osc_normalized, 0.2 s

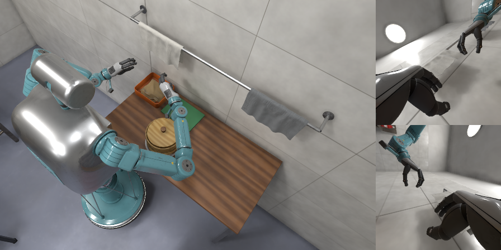R 540 -79 290, 76 54 -37, -14 68 72, 40, tips 15 20 125, 21 75 126, 4 75 125. L 517 155 261, 93 -30 -21, -8 39 -92, 39, tips 15 -20 124, 21 -74 125, 4 -74 126. Base. Camera -130 -669 1372, 42 27 -87, 62 -78 6

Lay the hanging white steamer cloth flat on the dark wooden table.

[0.031, -0.039, 0.043, -0.005, -0.183, 0.003, 0.18, 0.000, 0.000, 0.000, 0.000, 0.000, 0.000, 0.000, 0.000, 0.000, 0.046, 0.003, 0.057, 0.003, -0.178, -0.001, 0.17, 0.000, 0.000, 0.000, 0.000, 0.000, 0.000, 0.000, 0.000, 0.000, 0.000, 0.000, 0.000]
